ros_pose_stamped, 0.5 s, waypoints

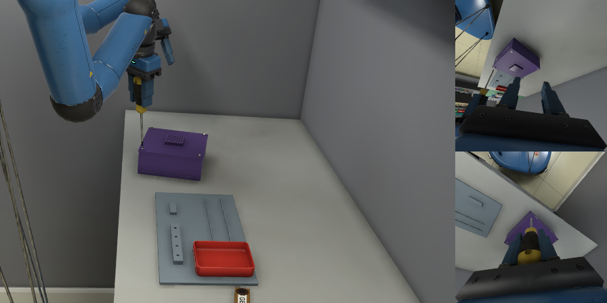R 424 102 222, 10 9 -99, -36 93 5, 31. L 588 329 247, 11 -59 -80, 99 7 9, 44. Base. Camera -185 -1236 735, 51 76 -40, 85 -51 11
right_pose: {position: {x: 0.4237, y: 0.1019, z: 0.2225}, orientation: {x: -0.181, y: 0.981, z: 0.037, w: 0.059}}
right_gripper: {position: 0.0315}
left_pose: {position: {x: 0.5879, y: 0.3290, z: 0.2466}, orientation: {x: 0.657, y: 0.685, z: -0.181, w: 0.257}}
left_gripper: {position: 0.0442}
base: {forward: 0.0000, left: 0.0000, turn_left: 0.000}

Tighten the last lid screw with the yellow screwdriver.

right_pose: {position: {x: 0.4283, y: 0.1001, z: 0.2225}, orientation: {x: -0.678, y: 0.732, z: -0.004, w: 0.069}}
right_gripper: {position: 0.0000}
left_pose: {position: {x: 0.5878, y: 0.3290, z: 0.2466}, orientation: {x: 0.657, y: 0.685, z: -0.181, w: 0.257}}
base: {forward: 0.0000, left: 0.0001, turn_left: 0.000}
